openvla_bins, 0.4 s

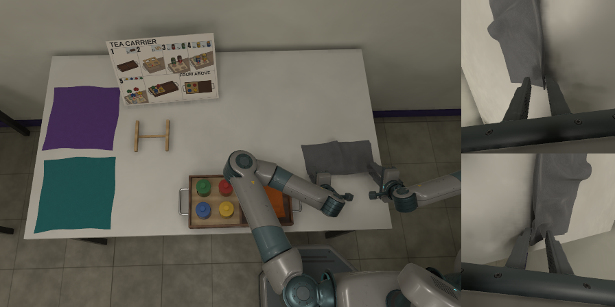R 588 65 1445, -4 -37 93, -5 -93 -37, 29. L 337 79 1441, -4 -37 93, 4 93 37, 29. Base. Camera 1417, 0 -32 -95

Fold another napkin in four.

128 125 127 128 128 128 61 128 125 127 128 128 128 59 128 128 128
